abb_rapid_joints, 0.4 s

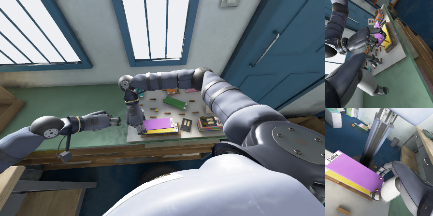R joints 73 19 -88 89 111 -95 -87, 382 -36 89, -5 -15 -99, -95 31 0, 52, tips 16 11 124, 25 78 126, 6 78 125, -10 43 56, -22 42 51. L joints 60 62 -77 124 81 -40 -46, 437 120 109, 38 -11 -92, 10 99 -8, 72, tips 15 -3 124, 24 -90 125, 6 -90 126, -10 -40 66, -21 -39 60. Torso joints 696. Base. Head -23 55. Camera 117 -28 597, 53 -22 -82, -39 -92 0
T_ROB_R: MoveAbsJ [72.9,18.8,-87.7,89.4,110.8,-94.9,-87.5], vmax, fine, tool0;
T_ROB_R: g_MoveTo 51.8;
T_ROB_R: Set_thumb [15.6,11.4,124.3];
T_ROB_R: Set_index [25.0,78.2,125.5];
T_ROB_R: Set_middle [5.9,78.1,125.3];
T_ROB_R: Set_ring [-9.9,43.1,55.6];
T_ROB_R: Set_little [-21.7,41.5,51.2];
T_ROB_L: MoveAbsJ [59.9,61.5,-77.2,123.9,80.6,-40.4,-45.9], vmax, fine, tool0;
T_ROB_L: g_MoveTo 71.6;
T_ROB_L: Set_thumb [14.5,-3.1,124.4];
T_ROB_L: Set_index [23.8,-89.5,125.3];
T_ROB_L: Set_middle [6.1,-89.8,125.5];
T_ROB_L: Set_ring [-9.8,-40.1,65.8];
T_ROB_L: Set_little [-21.5,-38.7,59.7];
Set_torso [696.3];
Set_base [0.0,0.0,0.0];
Set_head [-22.9,54.9];

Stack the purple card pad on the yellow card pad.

T_ROB_R: MoveAbsJ [70.3,19.0,-89.9,87.6,108.5,-91.5,-91.3], vmax, fine, tool0;
T_ROB_R: g_MoveTo 37.1;
T_ROB_R: Set_thumb [18.3,48.2,114.6];
T_ROB_R: Set_index [23.2,60.3,122.3];
T_ROB_R: Set_middle [6.1,58.7,119.3];
T_ROB_R: Set_ring [-10.1,42.5,55.8];
T_ROB_R: Set_little [-21.1,40.6,52.1];
T_ROB_L: MoveAbsJ [59.9,61.5,-77.2,124.0,80.5,-40.4,-45.8], vmax, fine, tool0;
T_ROB_L: Set_thumb [14.6,-3.4,124.4];
T_ROB_L: Set_index [23.7,-89.6,125.3];
T_ROB_L: Set_middle [6.0,-89.9,125.5];
T_ROB_L: Set_ring [-9.8,-40.1,65.5];
T_ROB_L: Set_little [-21.3,-38.7,59.7];
